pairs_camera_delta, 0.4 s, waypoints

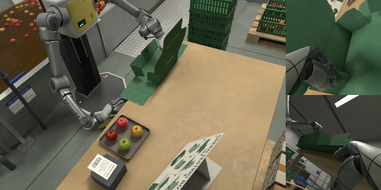R -135 68 1433, 82 -14 56, 26 -78 -57, 104, tips 9 -10 133, 25 112 135, 6 113 135, -11 113 131. L 176 -248 1471, 45 62 64, -25 -61 76, 0, tips 17 -43 133, 24 -56 136, 6 -57 135, -12 -58 131. Base. Camera 1812, -10 -66 -75

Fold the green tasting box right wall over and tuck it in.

R: position x=-3 y=-18 z=-23 rotation rx=-0.5 ry=-0.7 rz=+0.0 thumb thumb_x=+0 thumb_y=+0 thumb_z=+0 index index_x=+0 index_y=+0 index_z=+1 middle middle_x=+0 middle_y=+0 middle_z=+0 | L: position x=+0 y=+3 z=+4 rotation rx=-0.1 ry=-0.7 rz=+0.2 thumb thumb_x=-5 thumb_y=-30 thumb_z=-14 index index_x=-3 index_y=+19 index_z=-9 middle middle_x=+0 middle_y=+9 middle_z=-4 ring ring_x=+0 ring_y=+5 ring_z=-2 | base forward=+0 left=+0 turn_left=+0.0
